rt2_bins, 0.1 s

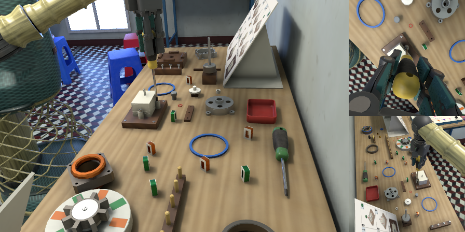R 603 -599 206, -1 -1 -100, 29 -96 1, 31. Camera 562 -1341 423, 10 86 -51, 98 -16 -8

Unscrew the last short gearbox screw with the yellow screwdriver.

0 127 129 128 127 129 168 207
